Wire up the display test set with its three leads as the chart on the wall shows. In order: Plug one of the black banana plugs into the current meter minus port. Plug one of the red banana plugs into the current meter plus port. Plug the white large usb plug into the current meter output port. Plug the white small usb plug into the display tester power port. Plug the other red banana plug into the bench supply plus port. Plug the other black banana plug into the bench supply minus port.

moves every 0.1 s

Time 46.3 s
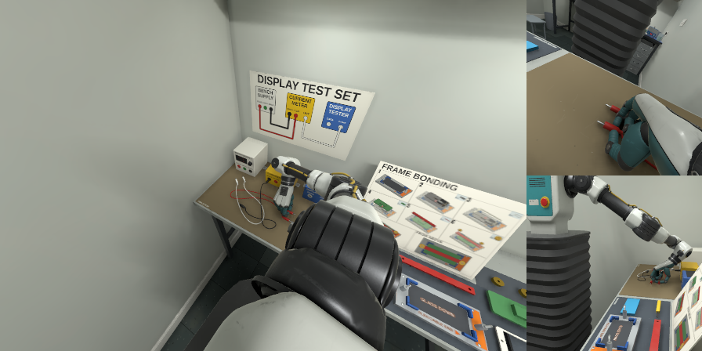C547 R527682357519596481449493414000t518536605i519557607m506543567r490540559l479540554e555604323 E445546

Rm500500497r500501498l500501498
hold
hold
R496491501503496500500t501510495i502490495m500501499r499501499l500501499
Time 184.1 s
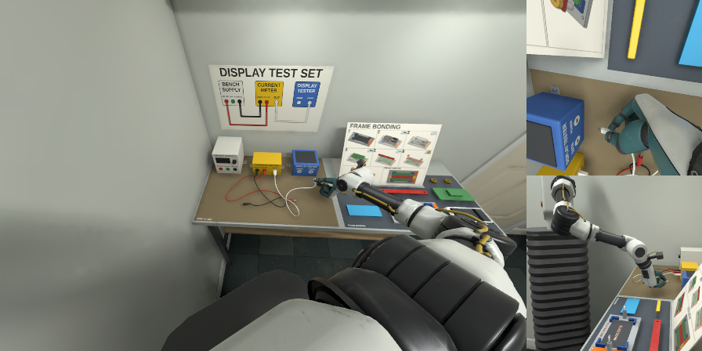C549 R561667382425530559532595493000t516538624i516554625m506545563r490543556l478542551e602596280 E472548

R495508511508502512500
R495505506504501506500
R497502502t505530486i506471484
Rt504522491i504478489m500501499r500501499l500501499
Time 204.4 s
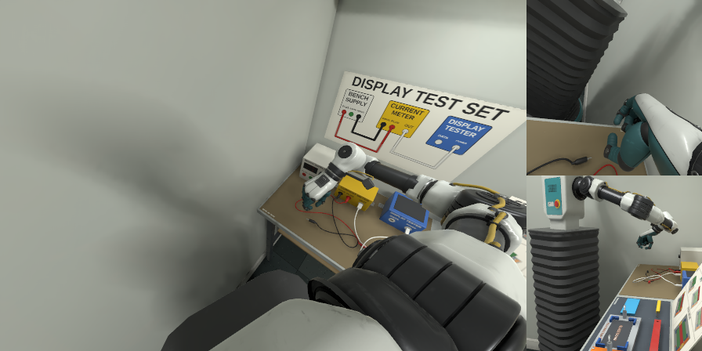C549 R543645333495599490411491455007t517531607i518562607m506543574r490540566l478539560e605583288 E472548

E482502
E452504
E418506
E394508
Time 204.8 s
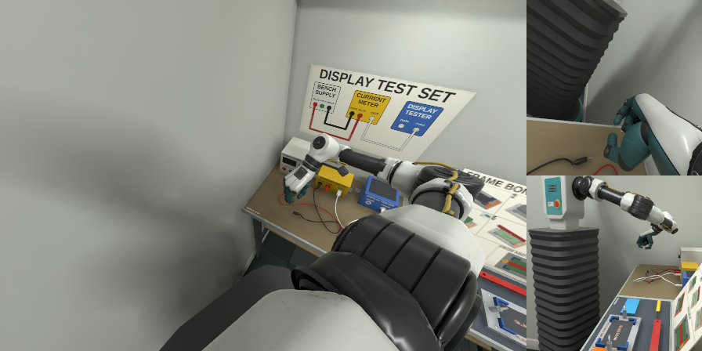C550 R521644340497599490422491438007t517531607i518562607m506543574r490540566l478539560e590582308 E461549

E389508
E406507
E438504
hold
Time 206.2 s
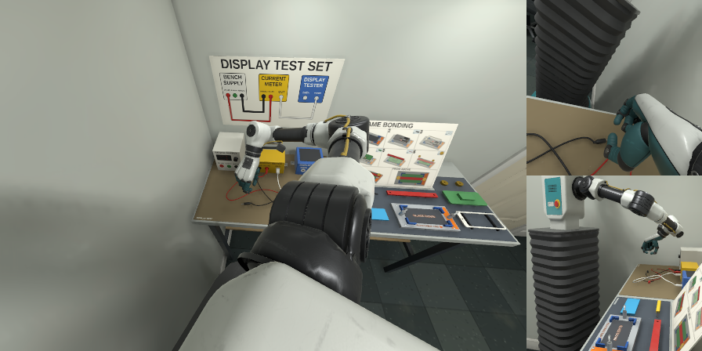C551 R488651350505600492457495410007t517531607i518562607m506543574r490540566l478539560e553577338 E438551

R546533534505490494500
R543535532506489493500
R539537528505490493500
R529534521504492495500
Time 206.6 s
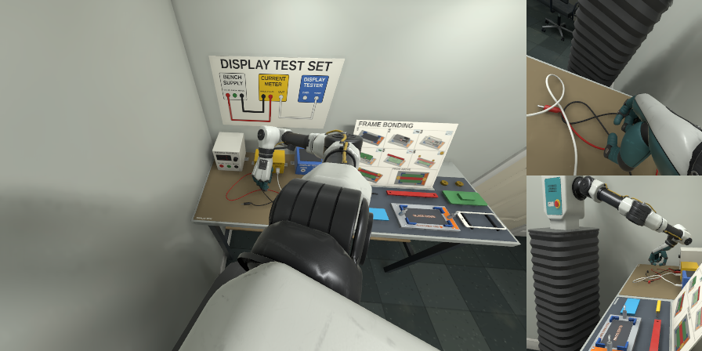C551 R504665362513599499468503405007t517531607i518562607m506543574r490540566l478539560e551588335 E438551

R519529513502495497500
R508517506502497498500
hold
hold
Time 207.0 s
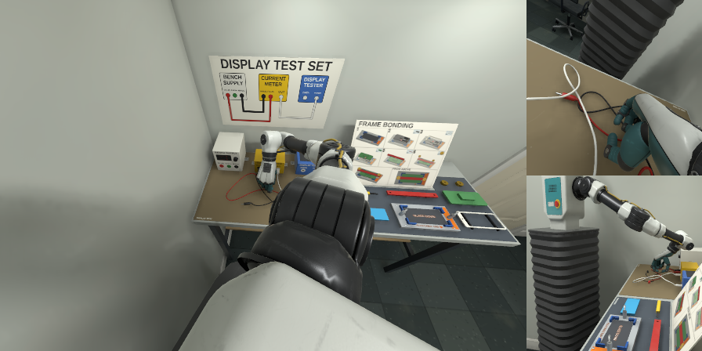C551 R508671365515599501472505404007t517531607i518562607m506543574r490540566l478539560e548594333 E438551

hold
hold
R501509499
R502520499
R502526498500501500500
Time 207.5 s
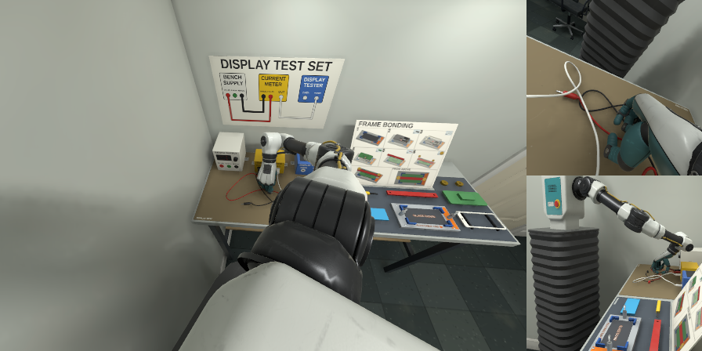C551 R508674365515599501472505404007t517531607i518562607m506543574r490540566l478539560e547597332 E438551

R501523498
R500514498
hold
hold
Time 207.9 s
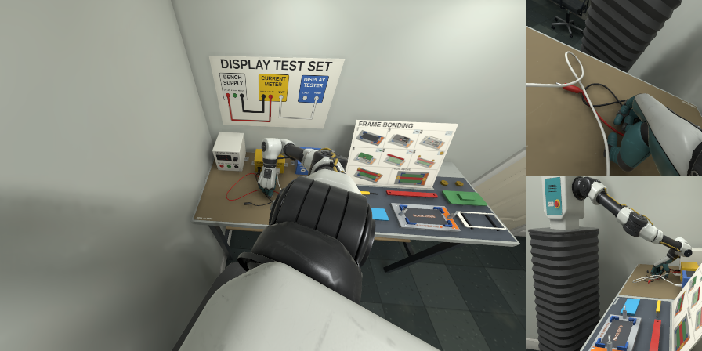C551 R509680365515599501471505404006t518531606i518562606m506543574r490540566l478539560e544601331 E438551

Rt500504500i500497502
R500500499
Rt500504500i500497501
R500499500t500503500i500496501
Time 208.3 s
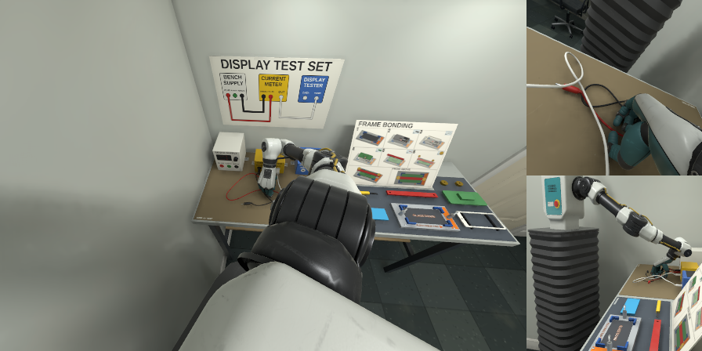C551 R509680365515599501471505404001t518535606i518559607m506543574r490540566l478539560e544601331 E438551

Ri500496501
Rt500502500i500496501
Rt500497500i501496501
Rt500496500i501496500
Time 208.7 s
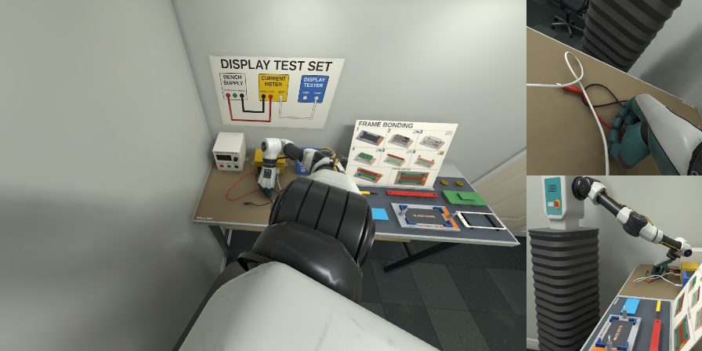C551 R509680365515599501471505404000t518537606i519554608m506543574r490540566l478539560e544601331 E438551

Ri500496500
Ri500496500
R500498499i500496499
Rt500501500i500499500
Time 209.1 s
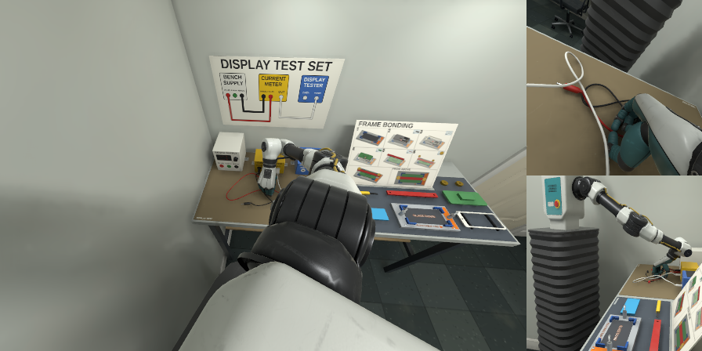C551 R509680365515599501471506404000t518534606i519549607m506543574r490540566l478539560e544601331 E438551

R500499499t500505499i500498499m500500499r500500499l500500499
Rt501508497i501496497m500500497r500500497l501500497
Ri501495497
Rt501507497m500500497r500500497l501501497
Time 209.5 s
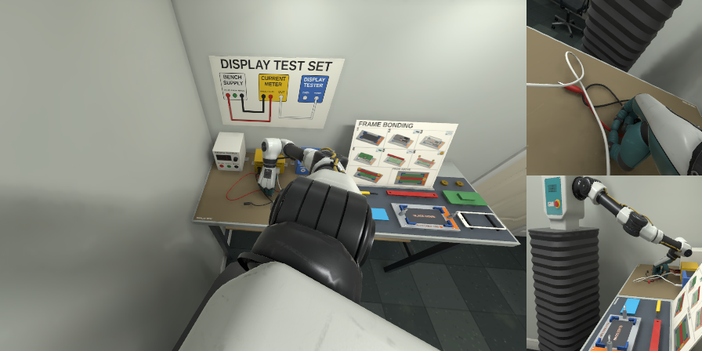C551 R509680365515599501471506404000t518536606i520549607m506543571r490540564l479539557e544601331 E438551

Ri501494497m500500497r500500497l501500498
Rm500500497l500500498
Rm500500497r500500497l500500498
Rt501508497i501494496m500500497l500500498
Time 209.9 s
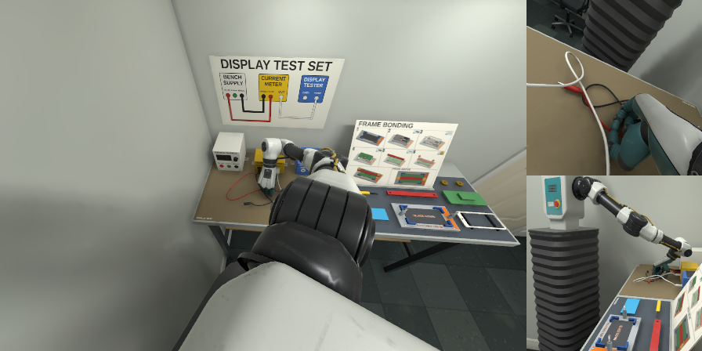C551 R509680365515599501471506404000t518536606i520549607m506544568r490540560l479540555e544601331 E438551

Rm500500497r500501497l500501498
Rm500500497l500501498
Rr500501498l500501498
Rm500501498r500501498
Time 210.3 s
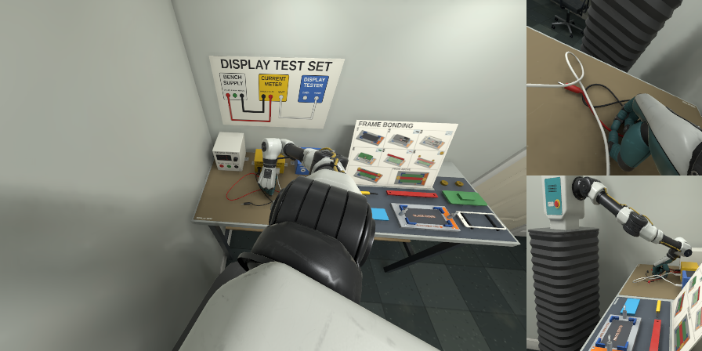C551 R509680365515599501471506404000t518536606i520549607m506544564r490541557l478541552e544601331 E438551

Rl500501499
Rm500501499r499501499
Rr499502499
hold
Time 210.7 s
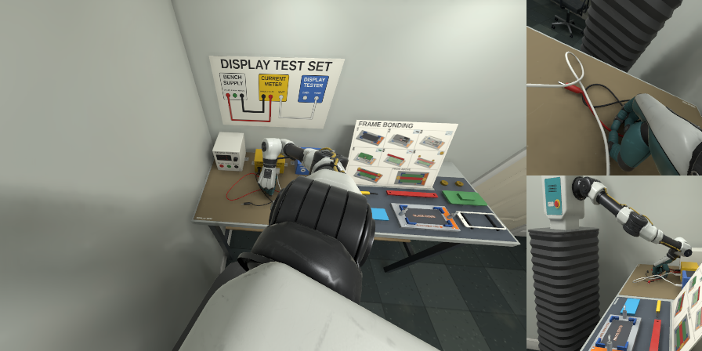C551 R509680365515599501471506404000t518536606i520549607m506545563r490543556l478542551e544601331 E438551

R499498499t501509496r500501500
R498497499t501512494i502491493
R497496499t501513494i502490493
R492496499
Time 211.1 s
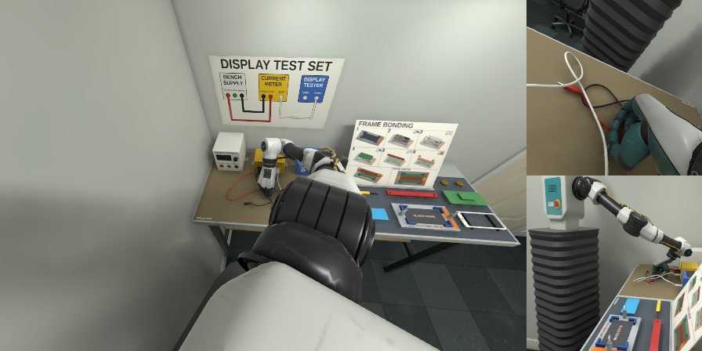C551 R508680365515599501471506404000t518536607i520549608m506545563r490543556l478542551e544601331 E438551

R487496500t501511494i502491493
R482497500t501508496i501493495
R481497500t501506497i501494496
R485498499
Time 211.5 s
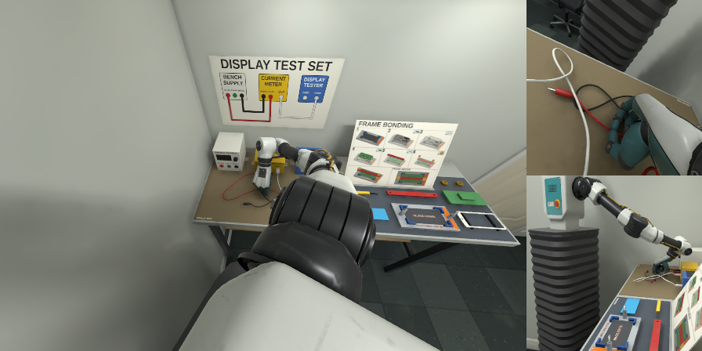C551 R502679365515599501471505404000t518536607i520549608m506545563r490543556l478542551e541602331 E438551

hold
hold
hold
hold
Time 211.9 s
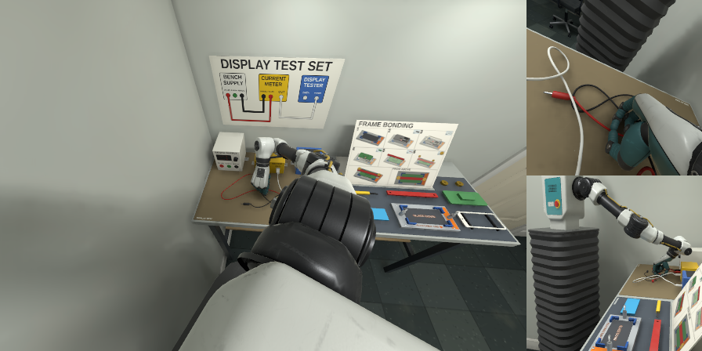C551 R501679365515599501471505404000t518536607i521549608m506545563r490543556l478542551e539603331 E438551

hold
R492497500
R485495500
R475494501
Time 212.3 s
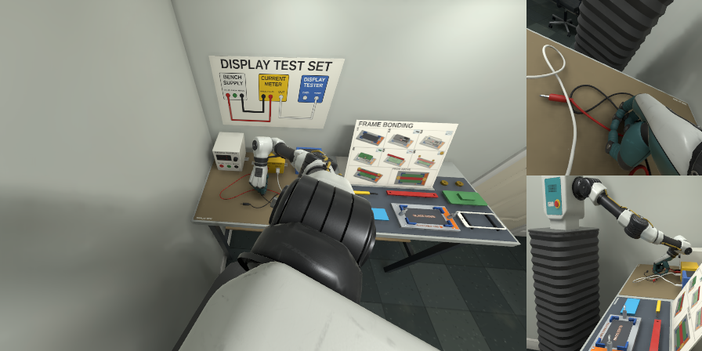C551 R498679365515599501471506404000t518536607i521549608m506545563r490543556l478542551e537604331 E438551

R471495501
R469496501
R470498500
R475500500
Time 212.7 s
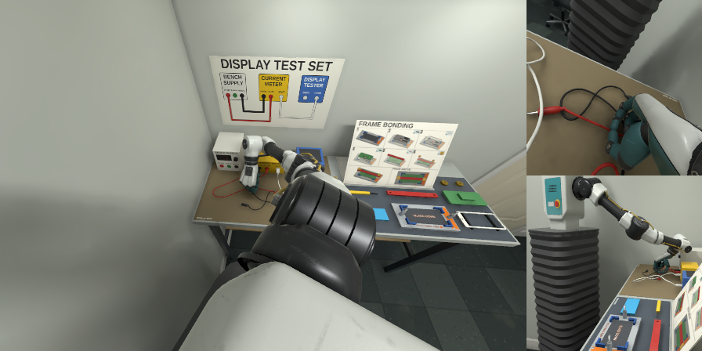C551 R487678366515599501471505404000t518536607i521549608m506545563r490543556l478542551e529607332 E438551

R481502500
R489501500
hold
hold
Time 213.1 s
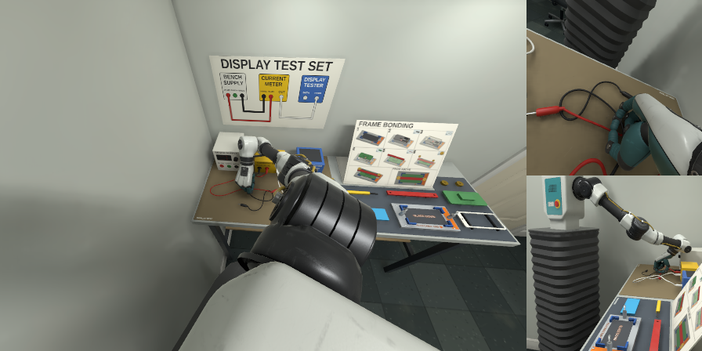C551 R484679366515599501471505404000t518536607i521549608m506545563r490543556l478542551e523608332 E438551

hold
hold
hold
hold
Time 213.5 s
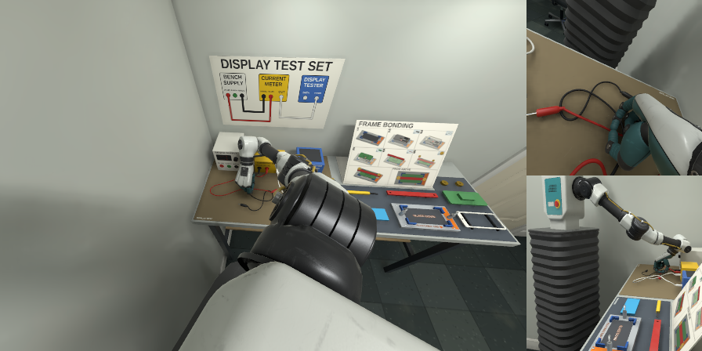C551 R484679366515599501471505404000t518536607i521549608m506545563r490543556l478542551e523608332 E438551

hold
hold
hold
hold
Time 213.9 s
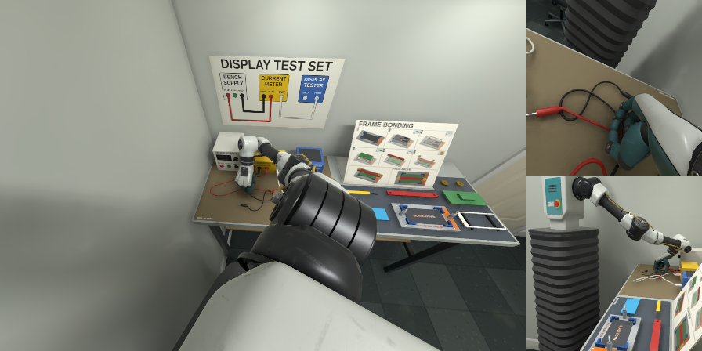C551 R484679366515599501471506404000t518536607i521549608m506545563r490543556l478542551e523608332 E438551

R500498498
Ri500495496
R500499499t500503498i499500498m500499503r500498502l501499502
R500500499t500499499i499508500m500499506r500499504l501499503
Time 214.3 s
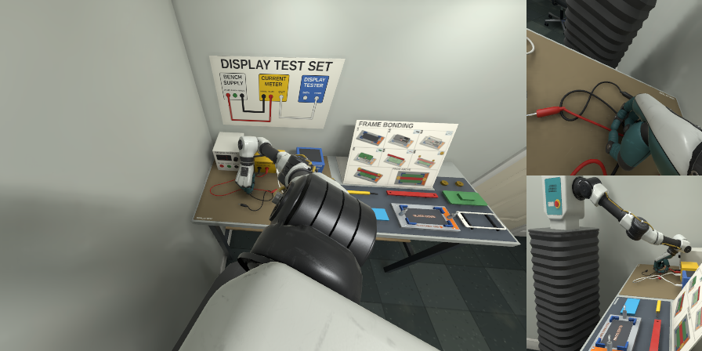C551 R484679366515599501471506404000t517537606i520550607m506544564r490542557l478541552e524608332 E438551

Rt500496500i498512500m500498509r500498509l501498507
R500498498t500495501i498511501m500500505
R500495499t499495500i498508500m500500506l500499504
R501490499500499500500t500497500i499505500m500500502r500500502l500500502
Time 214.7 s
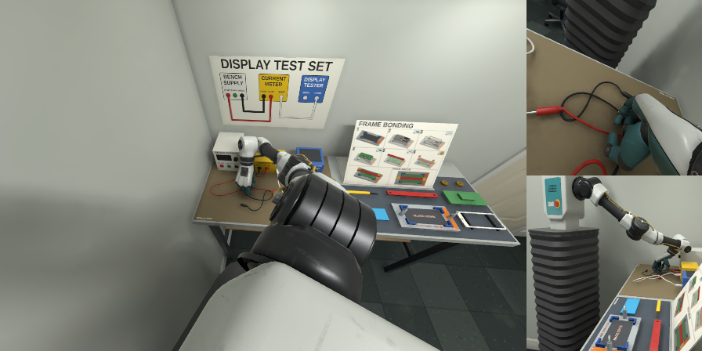C551 R484679366515599501471506404006t517532606i518563607m507543573r490541565l479539558e524608332 E438551

R503483498500497499500t500498500m500500502
R508478497500494499500t501500500i500501500l500500501
R514475496501488498500t501504499i501495499m500500499r500500499l500500499
R519477495501483497500t500501500i500499500m500500501r500499500l500499500
